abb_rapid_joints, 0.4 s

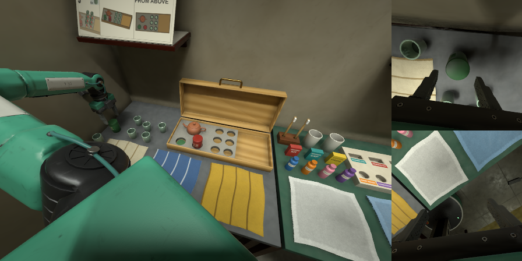R joints 107 60 -93 113 -77 98 -126, 512 -300 306, 0 0 -100, 0 -100 0, 110. L joints 60 111 -88 86 -76 66 -97, 247 803 99, -1 -1 -100, 93 37 -1, 68. Torso joints 634. Base. Head 43 46. Camera 110 56 629, 51 47 -72, 68 -73 0
T_ROB_R: MoveAbsJ [107.1,59.7,-92.7,112.9,-77.2,97.7,-126.1], vmax, fine, tool0;
T_ROB_R: g_MoveTo 110.0;
T_ROB_L: MoveAbsJ [60.3,111.5,-88.4,86.3,-76.2,65.6,-96.5], vmax, fine, tool0;
T_ROB_L: g_MoveTo 68.0;
Set_torso [634.4];
Set_base [0.0,0.0,0.0];
Set_head [42.9,45.9];

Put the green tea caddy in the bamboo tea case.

T_ROB_L: MoveAbsJ [60.5,111.3,-88.8,85.2,-76.4,65.6,-96.9], vmax, fine, tool0;
